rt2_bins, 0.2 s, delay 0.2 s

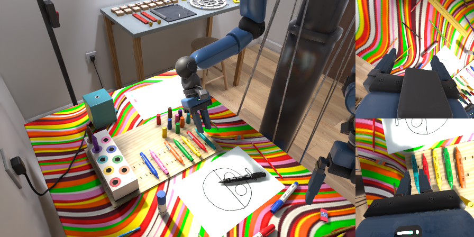R 331 -150 60, 16 52 -84, 96 -29 0, 23. L 507 281 249, 34 9 -94, 26 -97 0, 94. Base. Camera 905 205 711, -57 -47 -67, -64 77 0

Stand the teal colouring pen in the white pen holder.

0 128 128 124 128 128 128 191 128 128 128 128 128 128 0 128 128 128
